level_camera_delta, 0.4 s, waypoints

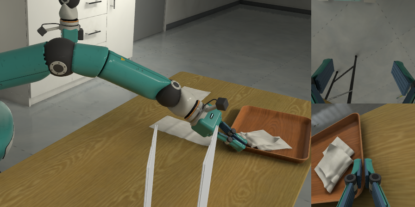R 262 522 1016, 85 51 -12, -37 43 -82, 4. L -271 480 1463, 0 100 0, -28 0 96, 96. Camera 1280, 3 38 92, 100 -7 0

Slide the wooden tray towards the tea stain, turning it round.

R438500448499557502496 L500500500
